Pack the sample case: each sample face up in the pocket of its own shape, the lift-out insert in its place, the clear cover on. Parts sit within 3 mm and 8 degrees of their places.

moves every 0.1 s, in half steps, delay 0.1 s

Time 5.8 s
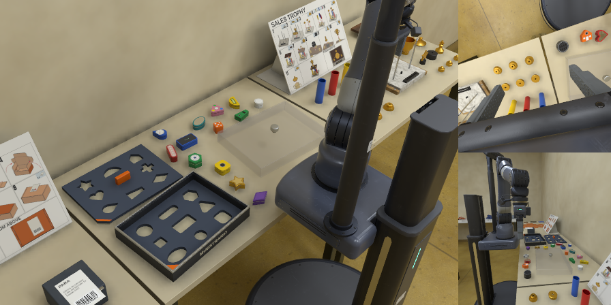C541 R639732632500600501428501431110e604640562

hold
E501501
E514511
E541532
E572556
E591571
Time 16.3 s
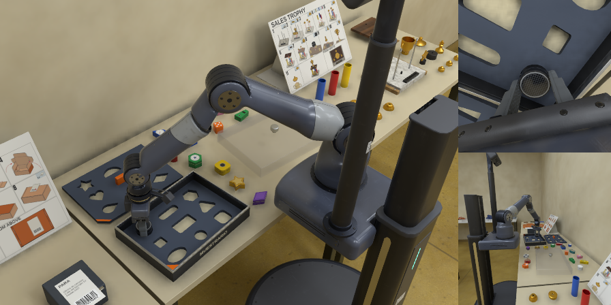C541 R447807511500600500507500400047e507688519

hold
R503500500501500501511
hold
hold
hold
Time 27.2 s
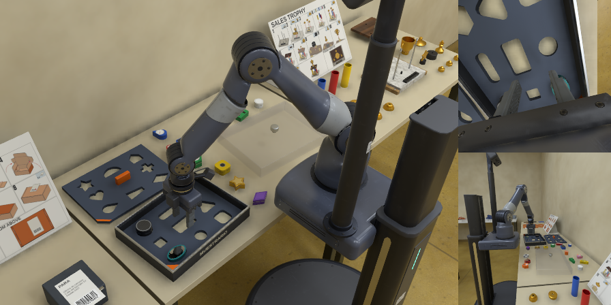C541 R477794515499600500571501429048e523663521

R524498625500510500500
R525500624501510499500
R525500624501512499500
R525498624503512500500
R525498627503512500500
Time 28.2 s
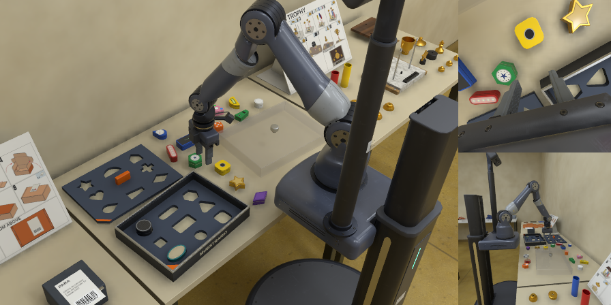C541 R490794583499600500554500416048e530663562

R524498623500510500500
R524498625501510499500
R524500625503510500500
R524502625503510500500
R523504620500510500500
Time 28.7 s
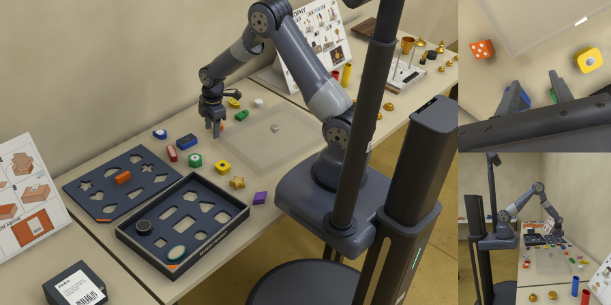C541 R496794617500600500545501411048e536670580

R520508611500510500500
R517512586
R512514554503504500500
R505510527
hold
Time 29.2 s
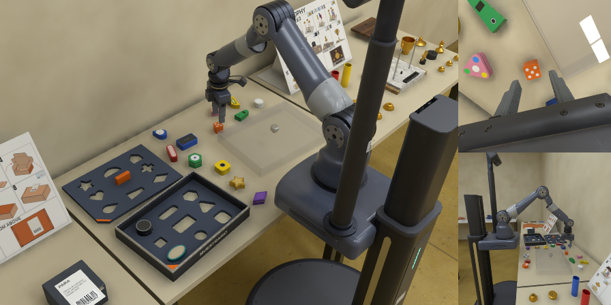C541 R500797637500600501540501408048e539678591

R501498499
hold
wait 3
R500500497
hold
hold
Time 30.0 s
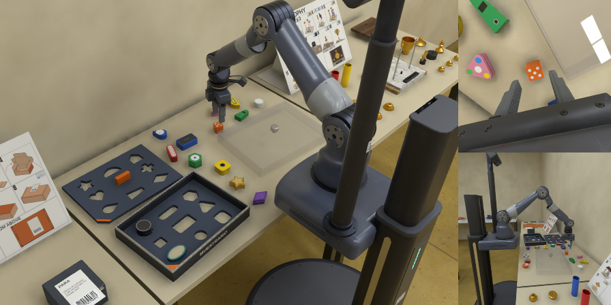C541 R500797637500600501540501408048e538678591

hold
R503514500
R501530501
R501540501
R503540500
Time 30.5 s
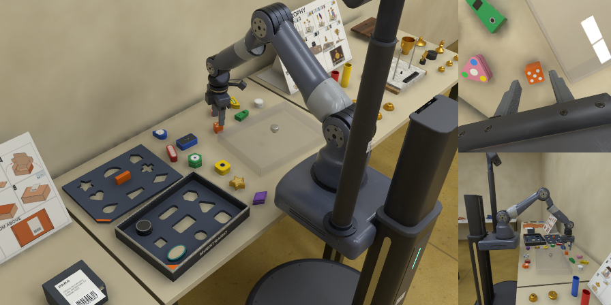C541 R500803637500600501540501408048e537682592

R501534499
R501522499
R501510499
hold
R501500499
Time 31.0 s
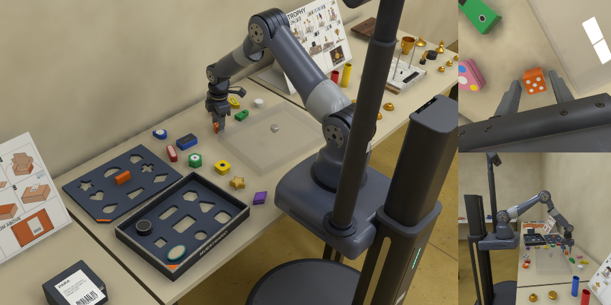C541 R500808637500600501540501408048e536686594

hold
R501500499500500500460
R503498500500500500460
R503498500500500500460
R501498499500500500462
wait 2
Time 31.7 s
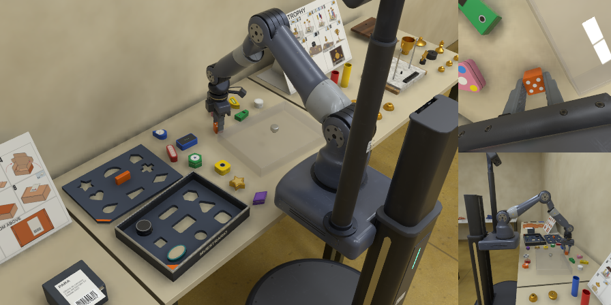C541 R500808637500600501540501408029e536686594

R500494500
R501474501
R501448496
R497424477499498501500
R488418452499494501500
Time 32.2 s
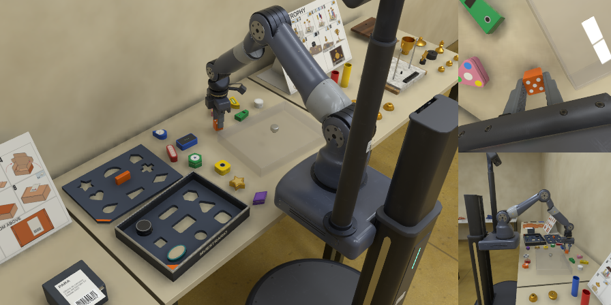C541 R500801636500600501540501408029e538678590

R477438417500492500500
R470468390499492499500
R467486376499490499500
R467492376500488500500
R465496375500488500500
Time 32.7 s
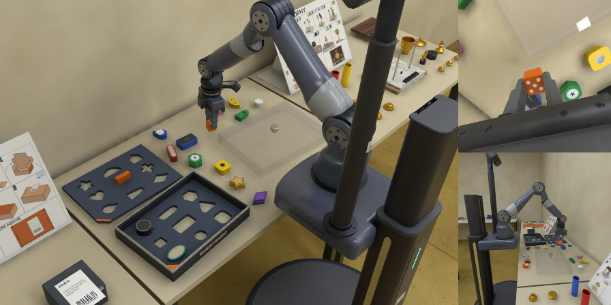C541 R492790610500600501548501412029e534666573

R467498376499488501500
R468498378499488501500
R468498378500488500500
R467500376499488499500
R465500375497486500500
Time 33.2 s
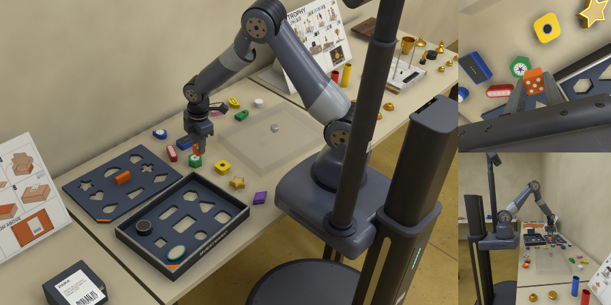C541 R482790576500600501557501418029e527662555

R467498376499486501500
R467498376499488501500
R467498379499488501500
R464500379499488501500
R465500378500488500500
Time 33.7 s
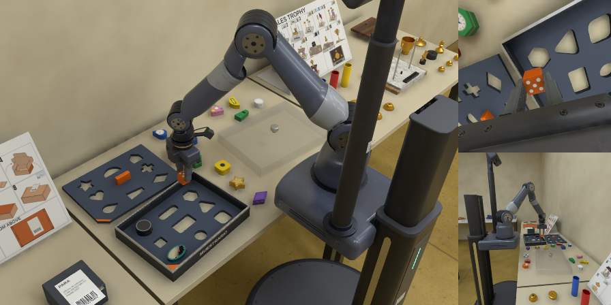C541 R472790543499600501567501425029e522663535

R465500378500488500500
R465500380499490501500
R468504386497490500500
R473510402497492500500
R477516420499494501500
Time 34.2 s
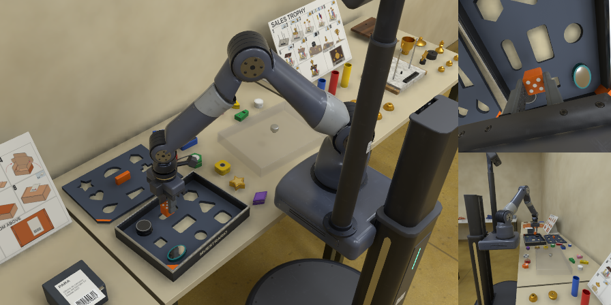C541 R463791510500600500574500433029e518669518

R486518448499496501500
R491518469500496500500
R498512487
hold
R501498501499500501500
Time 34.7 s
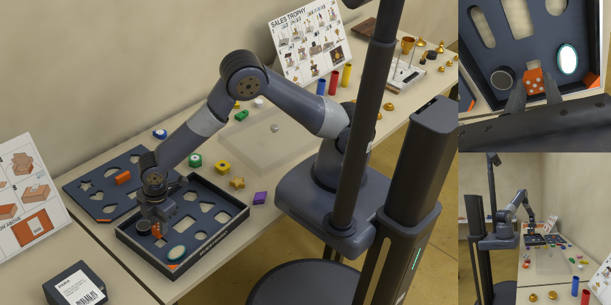C541 R460795499500600500576500435029e516674513

hold
R501500501
R501512504500502500500
R503524506
R501534504
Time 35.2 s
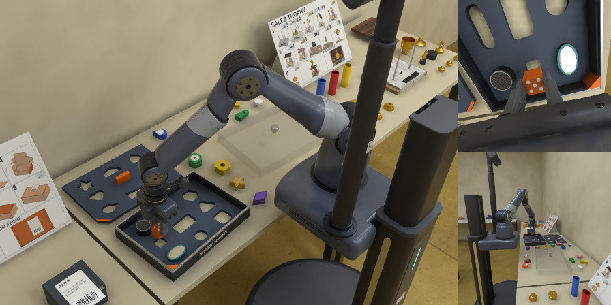C541 R460797500499600500575500434029e515676513

R501540501
R501536501
R501526501
R501516501
R501512501
